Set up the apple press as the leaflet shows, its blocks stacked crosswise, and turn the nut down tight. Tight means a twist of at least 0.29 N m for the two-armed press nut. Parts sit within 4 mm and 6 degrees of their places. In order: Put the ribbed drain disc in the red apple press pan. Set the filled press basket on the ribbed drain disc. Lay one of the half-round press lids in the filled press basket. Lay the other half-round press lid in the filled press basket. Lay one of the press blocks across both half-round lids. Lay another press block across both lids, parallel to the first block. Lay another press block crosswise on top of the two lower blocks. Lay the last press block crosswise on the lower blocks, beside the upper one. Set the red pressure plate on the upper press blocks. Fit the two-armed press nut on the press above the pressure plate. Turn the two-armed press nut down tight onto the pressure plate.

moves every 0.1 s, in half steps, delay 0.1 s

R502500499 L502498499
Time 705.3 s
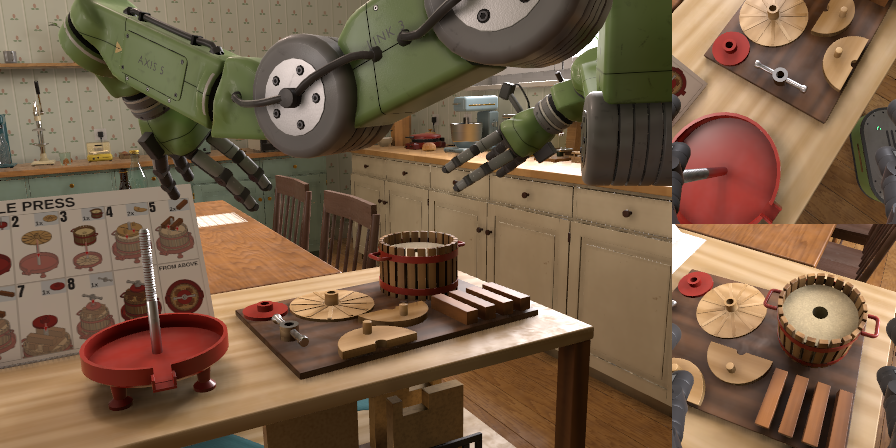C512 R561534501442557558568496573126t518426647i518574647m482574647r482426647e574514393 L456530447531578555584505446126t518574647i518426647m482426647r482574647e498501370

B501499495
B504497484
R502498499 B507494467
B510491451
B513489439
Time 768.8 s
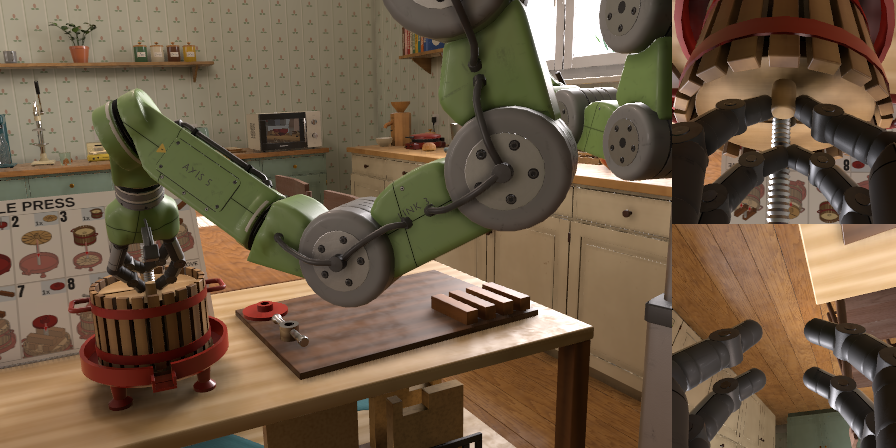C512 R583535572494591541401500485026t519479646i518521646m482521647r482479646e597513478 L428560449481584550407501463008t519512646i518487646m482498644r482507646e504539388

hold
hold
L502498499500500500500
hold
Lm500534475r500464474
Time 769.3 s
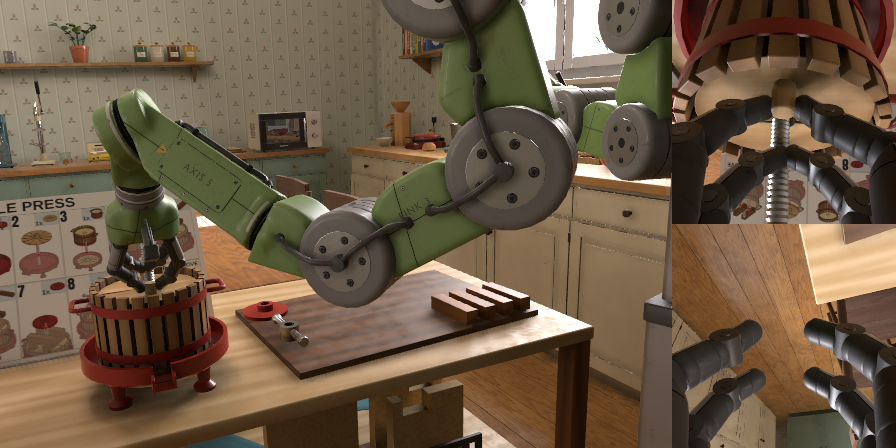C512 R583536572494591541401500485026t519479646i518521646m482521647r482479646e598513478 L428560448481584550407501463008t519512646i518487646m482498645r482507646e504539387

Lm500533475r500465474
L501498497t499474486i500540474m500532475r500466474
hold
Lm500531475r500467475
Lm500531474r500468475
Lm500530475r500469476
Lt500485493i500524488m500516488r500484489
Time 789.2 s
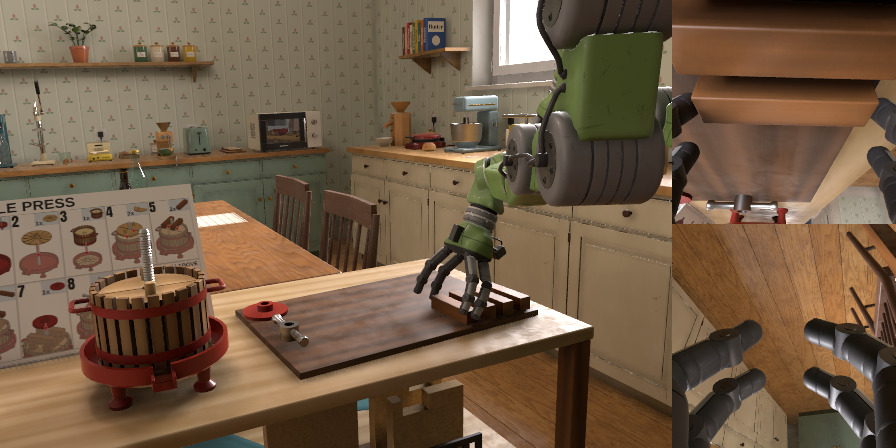C512 R624536590493591541401500485026t519479646i518521646m482521647r482479646e638513495 L548594503458588478546500411105t518562647i518440647m482432647r482568646e570524441

Lt501497499i500506500
Lt501496499i500507500
Lt500493500i500508500
Lt499490501i500509500
hold
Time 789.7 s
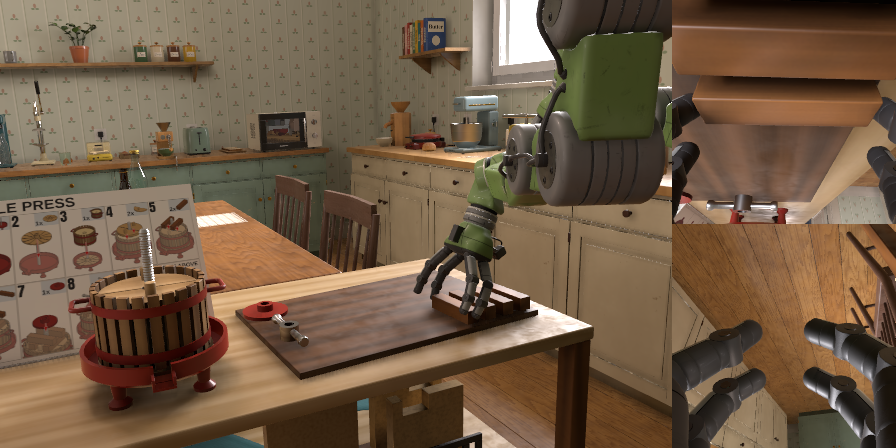C512 R624536590493591541401500485026t519479646i518521646m482521647r482479646e638513495 L548594503458588478546500411104t519561645i518441646m482432647r482568646e570524441

L501496497
L499480498
L495462496
L479438490
L461424481500502500500
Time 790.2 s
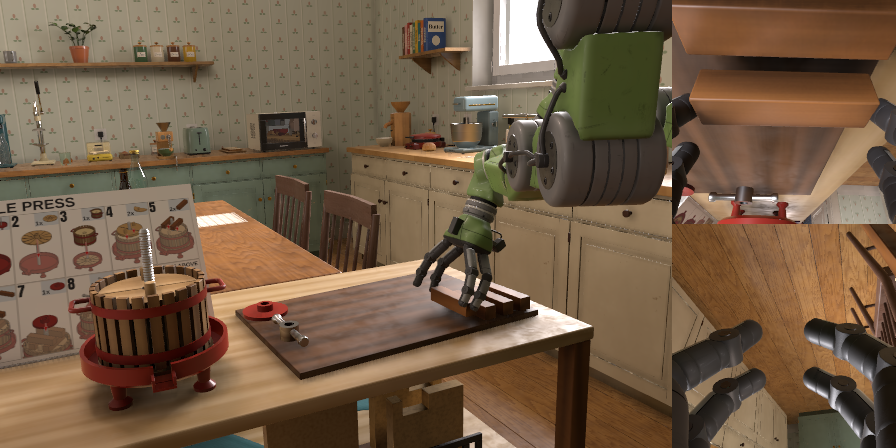C512 R624536590493591541401499485026t519479646i518521646m482521647r482479646e638513495 L546588503458588478546500411103t518560646i518440645m482432647r482568646e569521439

L437422474
L420430467
L410440465
L407448462500502500500
L406454460
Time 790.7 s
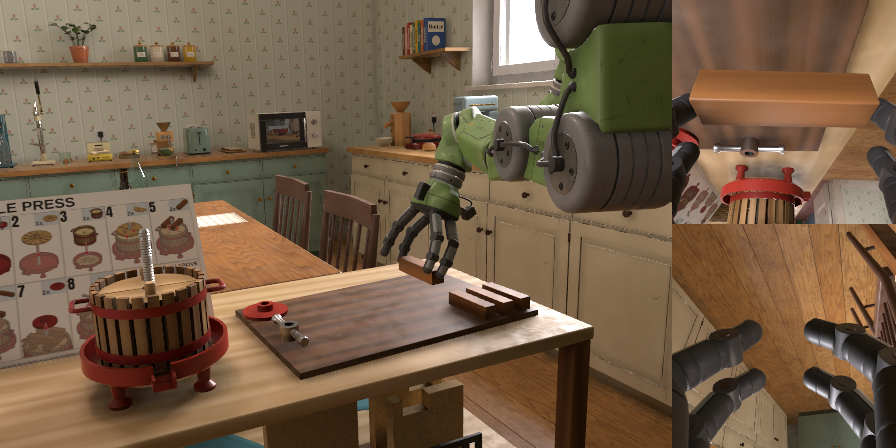C512 R624536590493591541401499485026t519479646i518521646m482521647r482479646e638513495 L526571495458589479545500411103t518560646i518440645m482432647r482568647e562517431

L404456461
L402456462499500503500
L401456460499502503500
L403460460
L401460460
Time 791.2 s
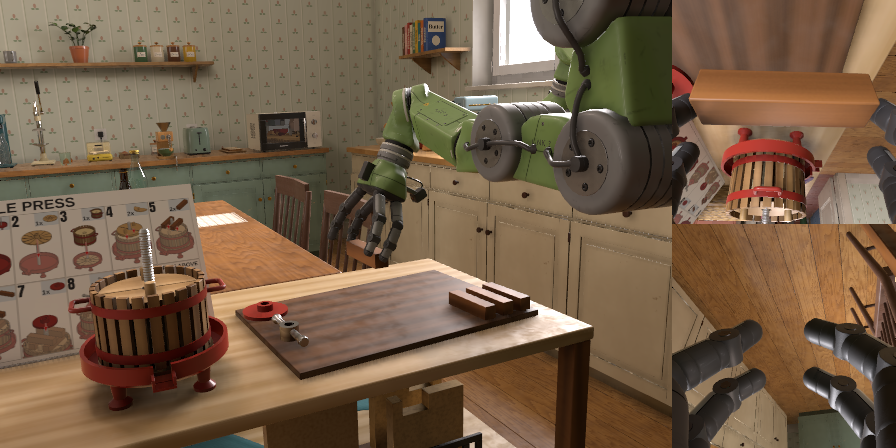C512 R624536590493591541401499485026t519479646i518521646m482521647r482479646e638513495 L501560486458588479543500410103t518560646i518440645m482432647r482568647e555516427

L401458460501502502500
L401460460
L401460460
L402460462500502500500
L403460460
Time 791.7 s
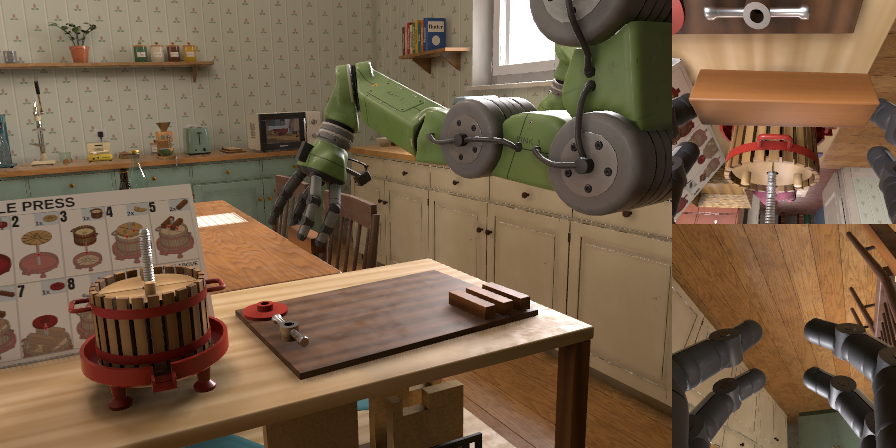C512 R624536589493591541401499485026t519479646i518521646m482521647r482479646e638513495 L476550476458588480542500409103t518560646i518440645m482432647r482568647e545514427

L404460461
L402460462501502502500
L401462460
L401462460499502503500
L401462460
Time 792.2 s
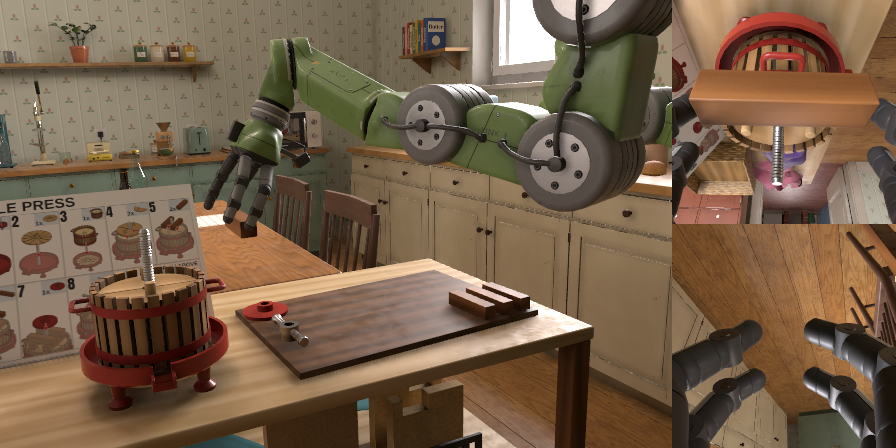C512 R624536589493591541401500485026t519479646i518521646m482521647r482479646e638513495 L450541467458588480541500409103t518560646i518440645m482432647r482568647e531509428

L402464462501502502500
L401466460
L401472460501504502500
L401480460
L409502463
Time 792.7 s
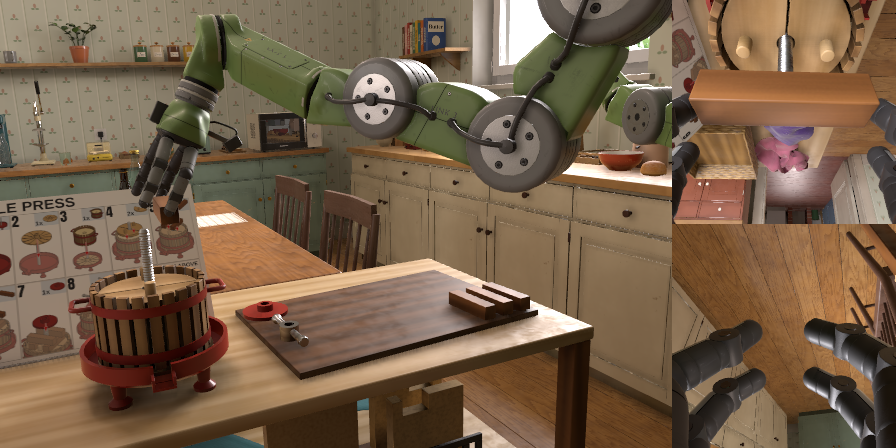C512 R624536589493591541401500485026t519479646i518521646m482521647r482479646e638513495 L425533457457588481539500408103t518560646i518440645m482432647r482568647e514500428

L423524467501502502500
L453560479501504502500
L483582488
L505580497
L512554501501502502500
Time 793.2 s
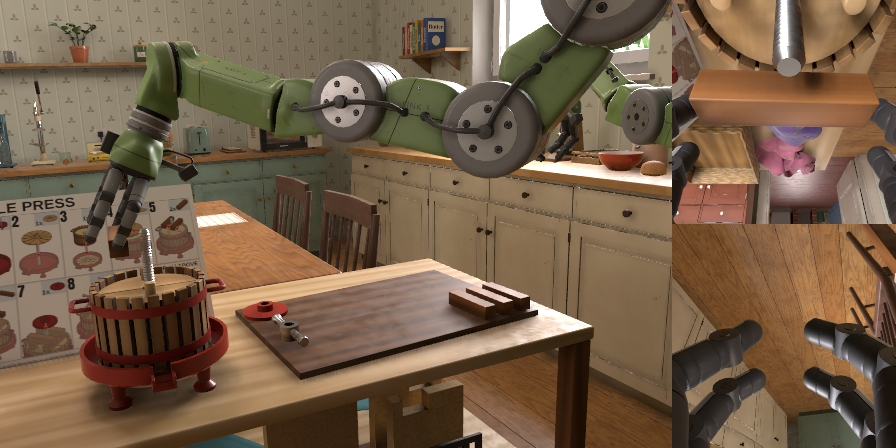C512 R623536589494591541401500485026t519479646i518521646m482521647r482479646e638513495 L413547452457588482538500407103t518560646i518440645m482432647r482568647e508504426

L512528501
hold
hold
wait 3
L503498501
L504498500
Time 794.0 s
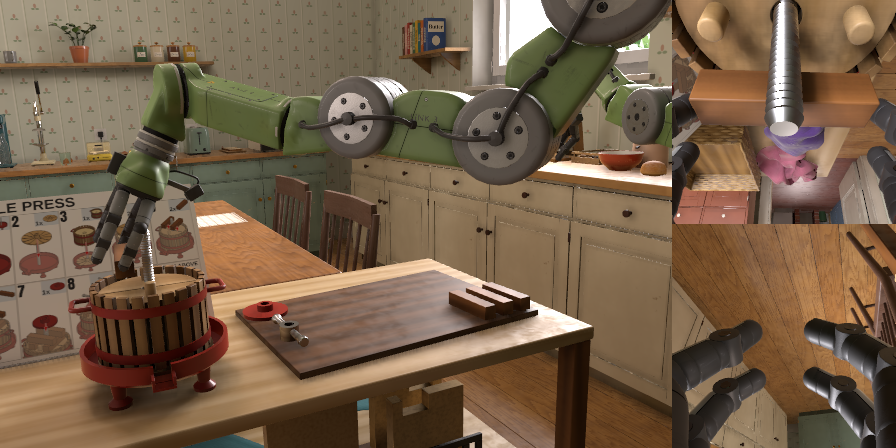C512 R624536589494591541401500485026t519479646i518521646m482521647r482479646e638513495 L415551452456588483537500407103t518560646i518440645m482432647r482568647e509507426

L504498500
hold
hold
hold
L502510499
L502522499
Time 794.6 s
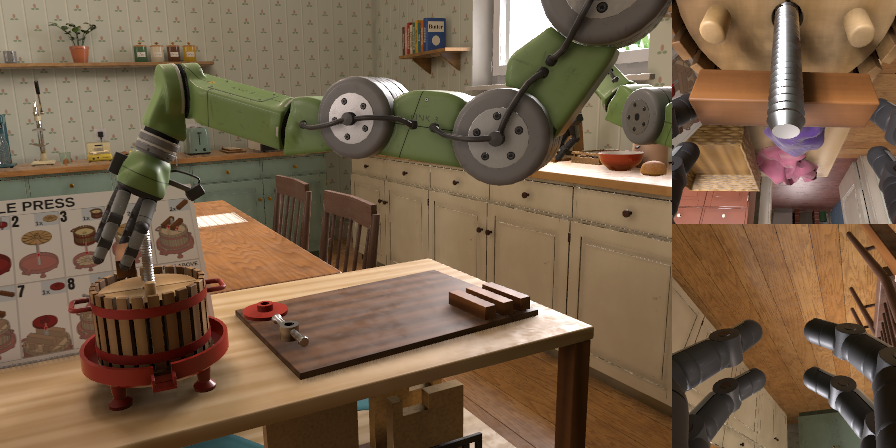C512 R624536589494591541401500485026t519479646i518521646m482521647r482479646e638513495 L415552452456588483537500407103t518560646i518440645m482432647r482568647e509507426

L503534496499498498500
L503534496
L502528499500500500500
L502518499
L502508499
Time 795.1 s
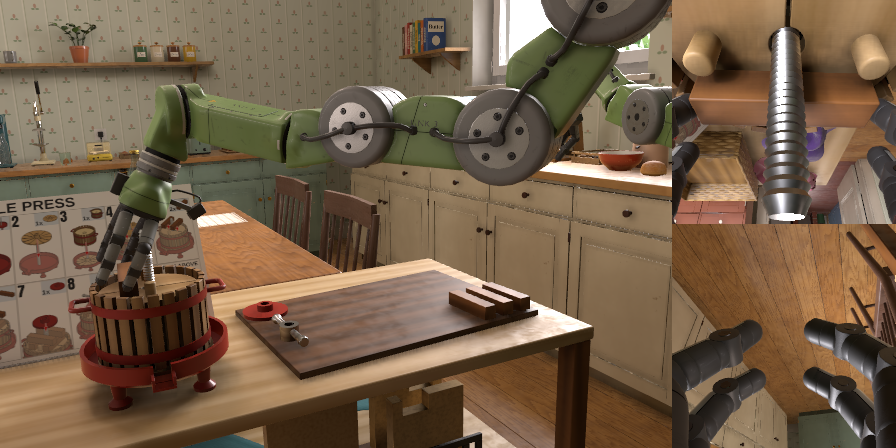C512 R623536589494591541401500485026t519479646i518521646m482521647r482479646e638513495 L415559452457588482537499407103t518560646i518440645m482432647r482568647e509510426

hold
L504498498
hold
Lt500501501i500503501
Li500501500
Lt500499500i500499500m500499500r500501500
Lt500500499i500499500m500498500r500502500
L502496499t500501500i500498500m500497500r500503500
L504482500t500502500i500498500m500497500r500503500
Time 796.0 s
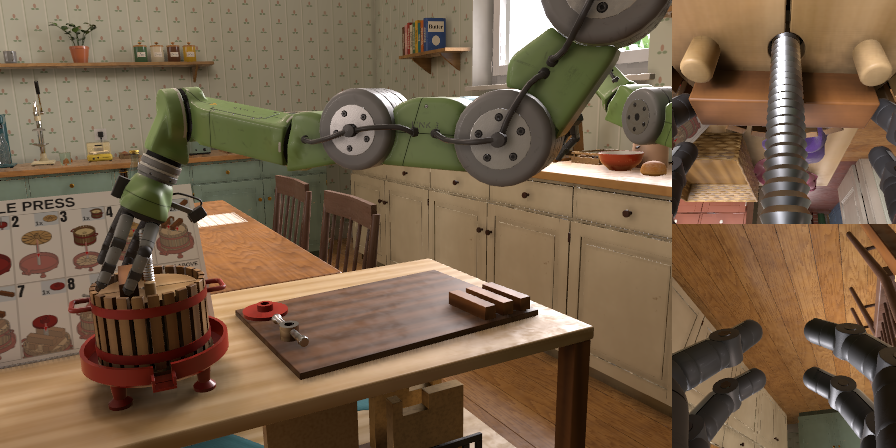C512 R624536589494591541401500485026t519479646i518521646m482521647r482479646e638513495 L415559452457588482537499407108t518562646i518438645m482429647r482571646e510510426

L513464503t500503500i500497500
L530450510t500504500i500494500m500501500r500499500
L549444518t500504501i500494501m500502500r500497500
L574456527500498500500i500496501m500503500r500496500
L596476534i500499501m500502500
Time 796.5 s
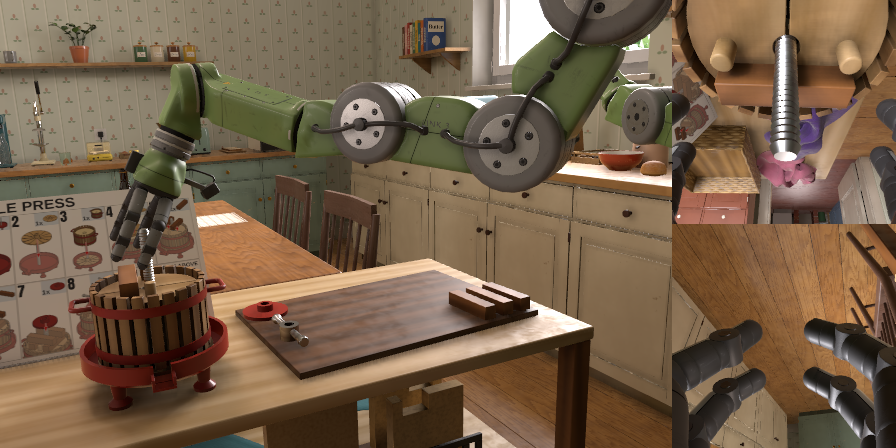C512 R624536589494591541401500485026t519479646i518521646m482521647r482479646e638513495 L424549456456588482538500407120t518567646i518431646m482431647r482569646e516509426

L606498540501498497500t500501500
L606508540500498496500i500501500
L606518540500496496500
L608522539
L608524539501498497500
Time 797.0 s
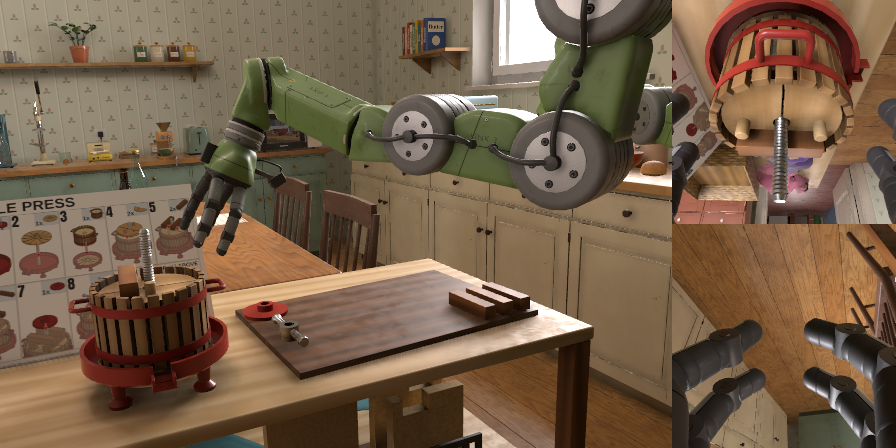C512 R624536589494591541401500485026t519479646i518521646m482521647r482479646e638513495 L451551467458589482539500408120t518568646i518432646m482432647r482568646e532514427

L605524539501498497500
L605524539501498497500
L606526540500498496500
L605528539500498496500
L605528539503496496500
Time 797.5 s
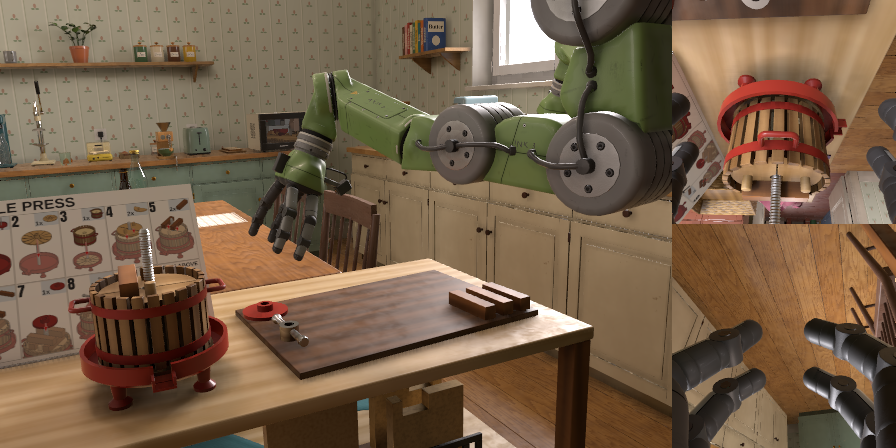C512 R624536589494591541401500485026t519479646i518521646m482521647r482479646e638513495 L478557477459590482540500409120t518568646i518432646m482432647r482568646e546516426

L605528539
L605526539501498497500
L605526539500498496500
L605528539
L603526540501498497500
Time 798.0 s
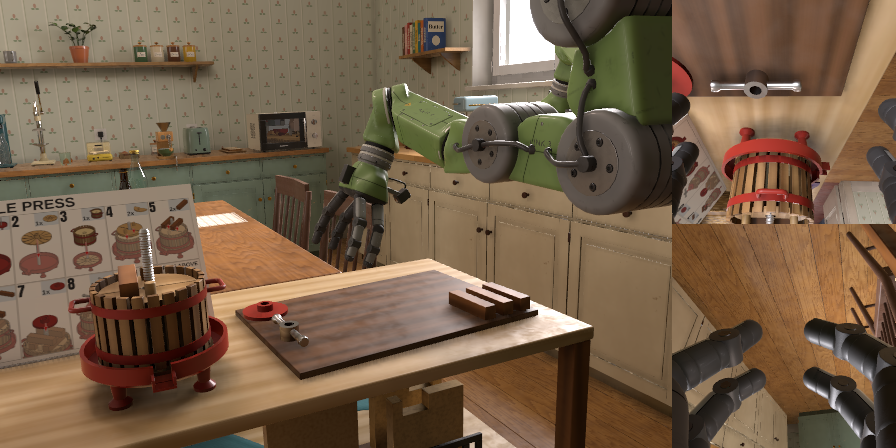C512 R624536589494591541401500485026t519479646i518521646m482521647r482479646e638513495 L504564487461590482542500409120t518568646i518432646m482432647r482568646e555516427

L605528539
L602528538503498496500
L602528538
L602528538501498497500
L602530538501498497500
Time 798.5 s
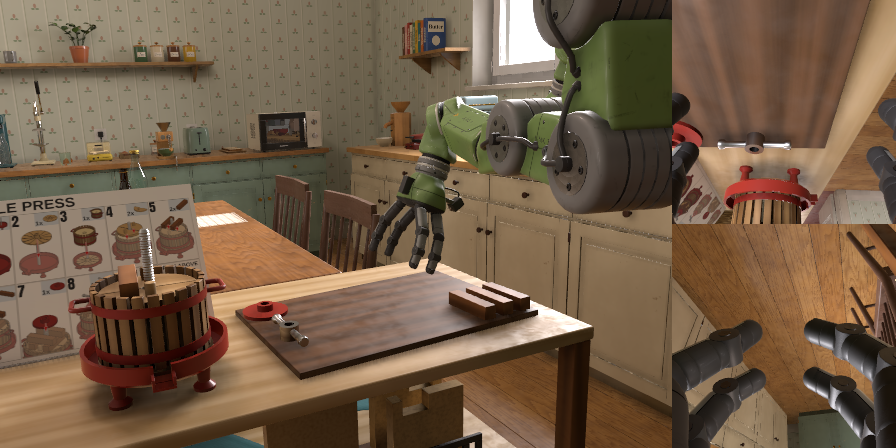C512 R624536590494591541401500485026t519479646i518521646m482521647r482479646e638513495 L531572498462591482544500410120t518568646i518432646m482432647r482568646e563515432

L600532537503498496500
L597538536503498496500
L591546532
L580550529501498497500
L554546518
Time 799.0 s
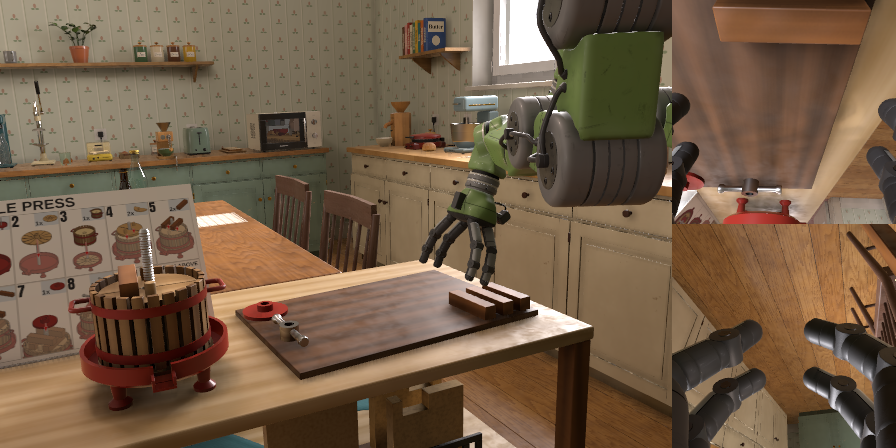C512 R624536590494591541401500485026t519479646i518521646m482521647r482479646e638513495 L555582507464591481546500411120t518568646i518432646m482432647r482568646e571515442

L529536508
L509520500
hold
Le498534492
hold
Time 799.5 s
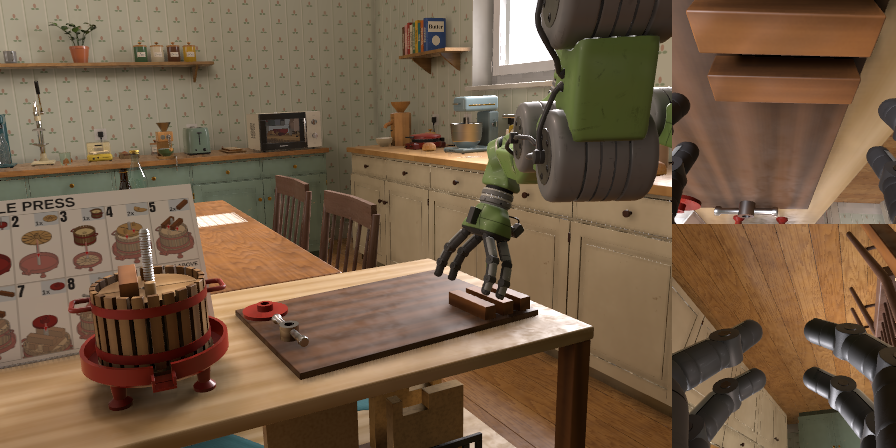C512 R624536589494591541401500485026t519479646i518521646m482521647r482479646e638513495 L559587509465592482546500411120t518568646i518432646m482432647r482568646e573518444

hold
hold
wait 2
L497498495
Le497518495
Le498518496
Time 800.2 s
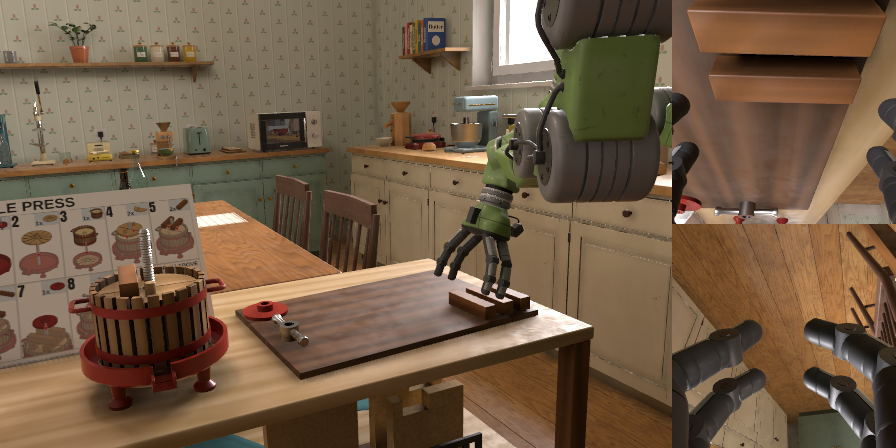C512 R624536590493591541401500485026t519479646i518521646m482521647r482479646e638513495 L559587508465592482546500411120t518568646i518432646m482432647r482568646e572519443

L498500496
hold
hold
Re499498503 L498514496502500499500e497516499
L495530496
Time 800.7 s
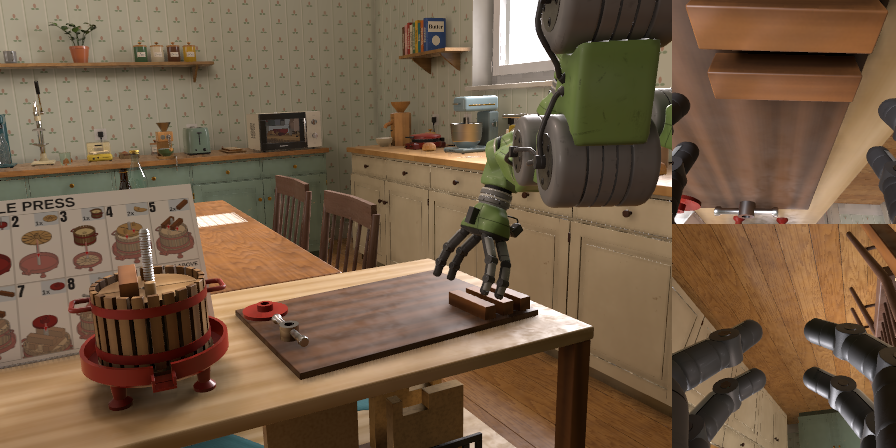C512 R624536590493591541401499485026t519479646i518521646m482521647r482479646e638513496 L558587508465592482546500411120t518568646i518432646m482432647r482568646e572522443

L492536493
L493530495
L497520495
hold
hold
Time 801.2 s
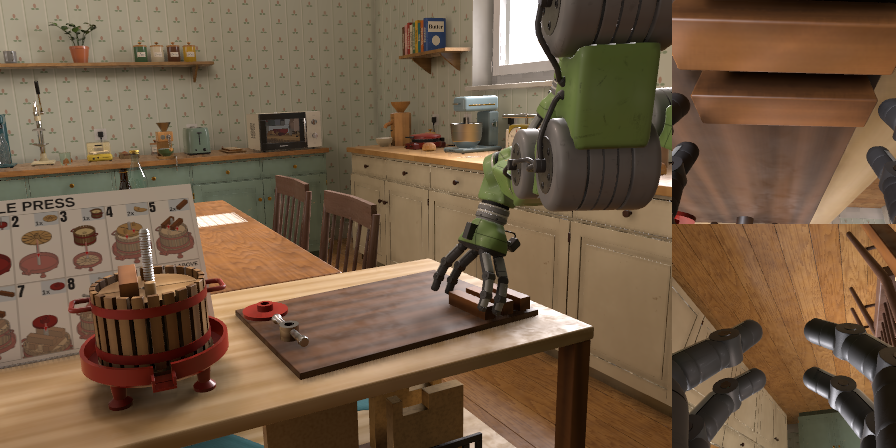C512 R624536590493591541401500485026t519479646i518521646m482521647r482479646e638513495 L557595508465592482546500411120t518568646i518432646m482432647r482568646e572526443

hold
Lt500493500i500507501
hold
Li500507500
Li500506500
Li500506500
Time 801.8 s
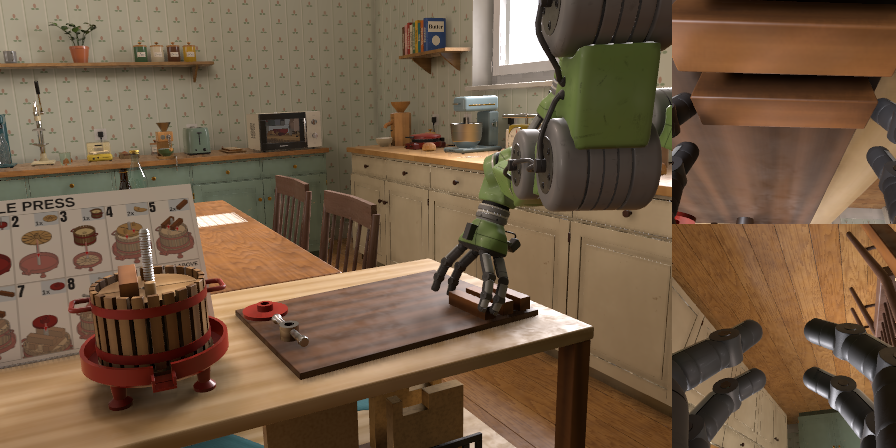C512 R624536590493591541401500485026t519479646i518521646m482521647r482479646e638513495 L557595508465592482546500411106t518562646i518439647m482432647r482568646e572526443

Lt501496500i500507500
Lt501493500i500507500
Lt501491500i500508500
Lt500490500i500510500
Lt500488501i500513501
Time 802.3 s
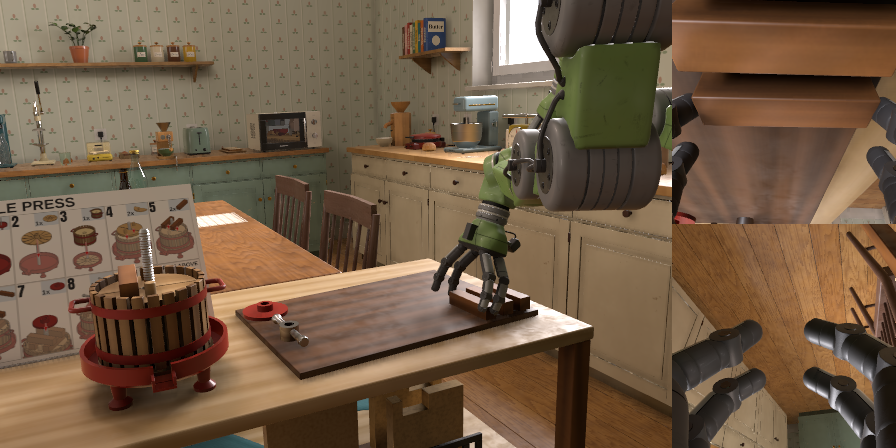C512 R624536590493591541401500485026t519479646i518521646m482521647r482479646e638513495 L557595508465592482546500411104t519560646i518440646m482432647r482568646e572526443

Lt499487501i500517501
hold
L499494498
L498480496
L494460496
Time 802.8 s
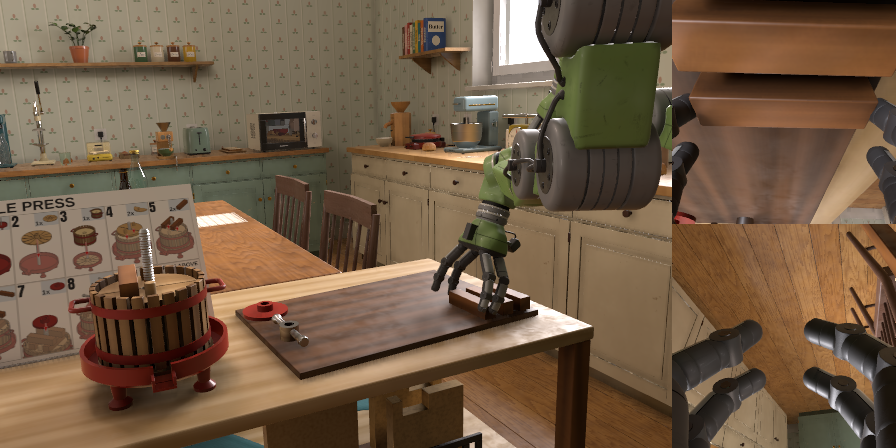C512 R624536590493591541401500485026t519479646i518521646m482521647r482479646e638513495 L557594508465592482546500411103t518559646i518440645m482432647r482568646e572525442

L476438488
L453422479499502498500
L427426467
L408438461500502500500
L400450457
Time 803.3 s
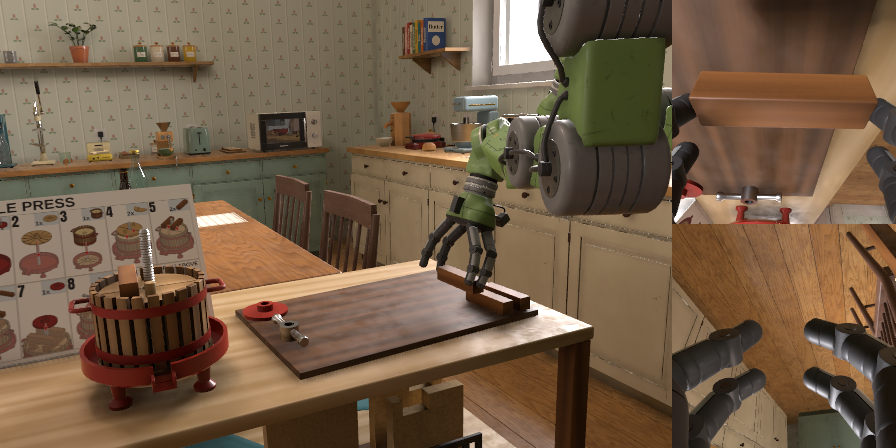C512 R624536590493591541401499485026t519479646i518521646m482521647r482479646e638513495 L546578503466592483545500411103t518559646i518440645m482432647r482568646e566520435

L398456458498502501500
L396462459498502501500
L395466457
L394466455501502502500
L394466455
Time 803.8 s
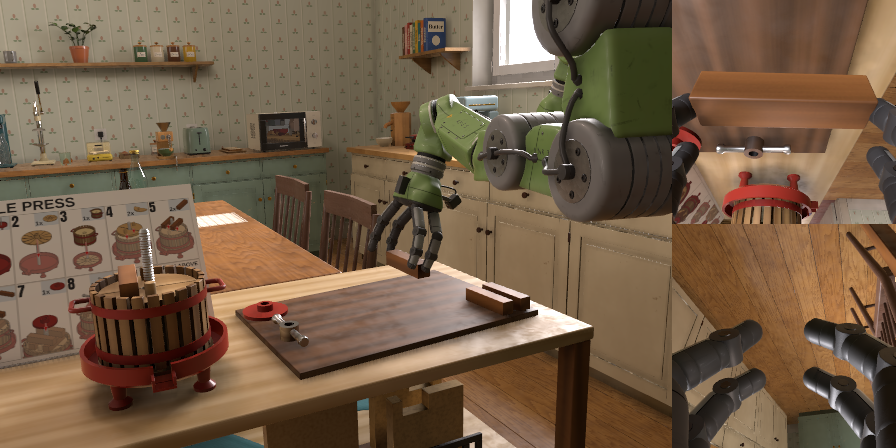C512 R624536590493591541401499485026t519479646i518521646m482521647r482479646e638513496 L520568493466592483543500410103t518559646i518440645m482432647r482568646e558520428

L394468455499502503500
L395468457498502501500
L395470457500504500500
L395470457
L394470455499502503500
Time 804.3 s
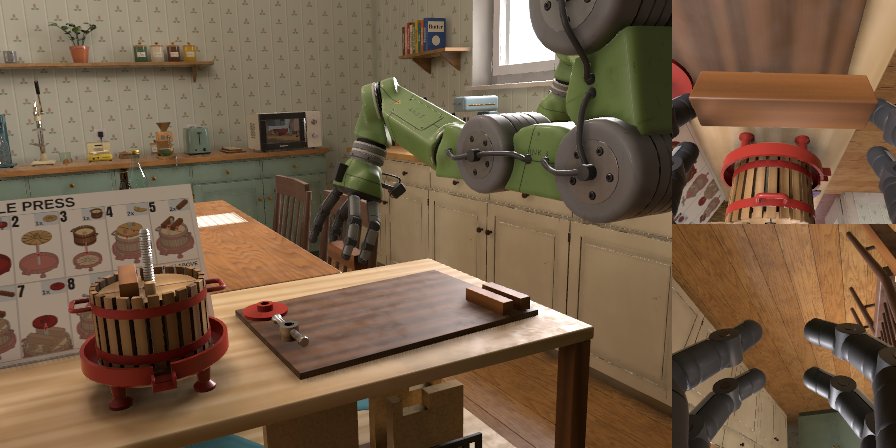C512 R624536590493591541401499485026t519479646i518521646m482521647r482479646e638513496 L492561483466593485541500409103t518559646i518440645m482432647r482568646e549519426

L395470457499502503500
L395470457
L395472457501502502500
L395472457501502502500
L395474457501504502500
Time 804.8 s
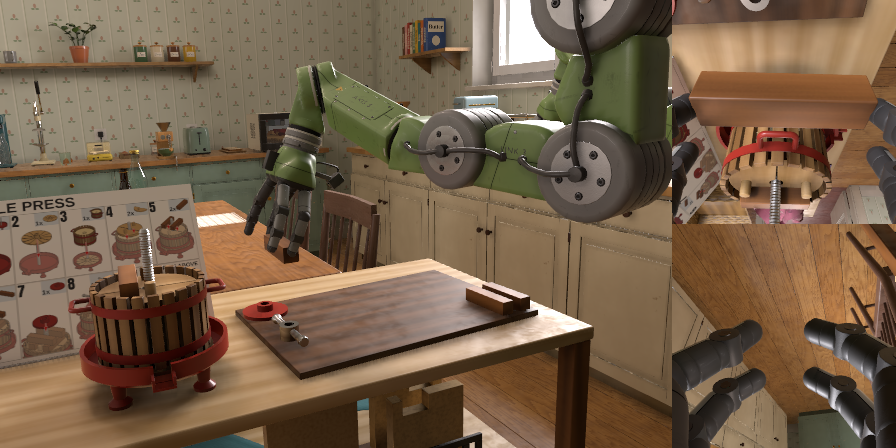C512 R624536590493591541401499485026t519479646i518521646m482521647r482479646e638513495 L465554472465592485539500408103t518559646i518440645m482432647r482568646e536516427

L394476455
L394480455
L395488457501502502500
L401498460
L424508469501502502500
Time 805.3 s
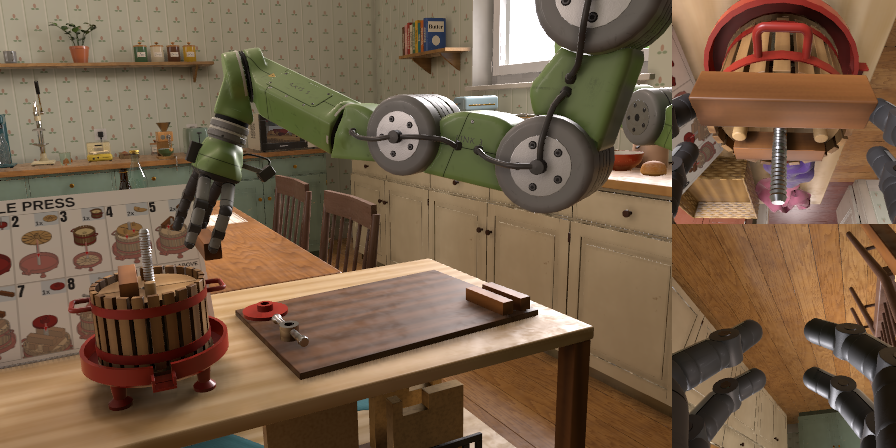C512 R624536589493591541401500485026t519479646i518521646m482521647r482479646e638513495 L438549461465592486538500407103t518559646i518440645m482432647r482568646e519511427

L450512481501502502500
L478510491
L495504498
hold
hold
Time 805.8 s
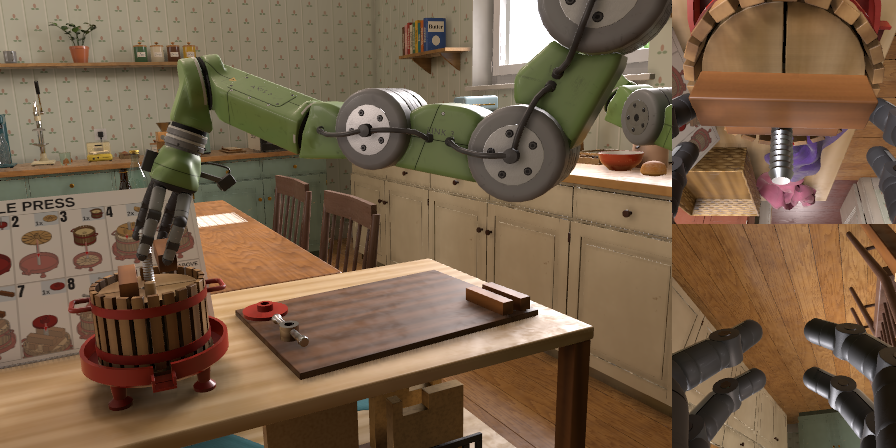C512 R624536589494591541401500485026t519479646i518521646m482521647r482479646e638513495 L428551457464592486537500407103t518559646i518440645m482432647r482568646e515510426

L502498499
hold
L502498499
L504498500
hold
hold
